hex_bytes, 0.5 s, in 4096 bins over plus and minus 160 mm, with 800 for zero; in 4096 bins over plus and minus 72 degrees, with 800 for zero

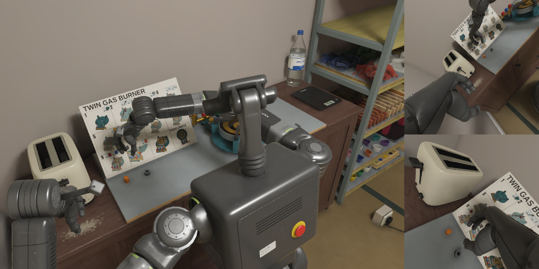R -310 694 875, 1 100 0, -87 1 50, 29, tips 15 25 124, 24 69 126, 6 69 125, -10 40 66, -21 39 59. L -335 590 477, 0 100 0, 29 0 -96, 34, tips 15 -23 124, 23 -71 126, 6 -71 126, -10 -40 66, -22 -39 60. Base. Camera 847, -3 59 81, 100 5 0

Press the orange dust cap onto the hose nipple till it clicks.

920897B7C7F98037D1B3A8008008008008008008008008008008008008008008008017FB801800800800A6A800800800800800800800800800800800800800800800800800800
